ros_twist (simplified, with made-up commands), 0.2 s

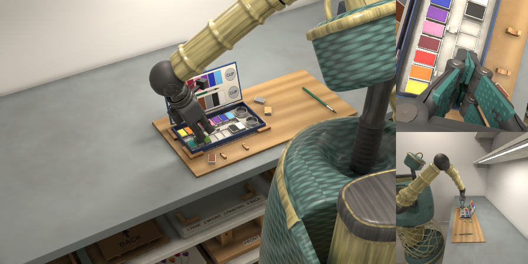R 541 171 814, 13 -42 -90, -96 -28 -1, 0. Camera -638 466 1827, 75 -18 -64, -23 -97 -1

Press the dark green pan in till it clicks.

twist: {linear: {x: 0.002, y: -0.005, z: -0.050}, angular: {x: 0.00, y: 0.00, z: 0.00}}
gripper: {position: 0.000}
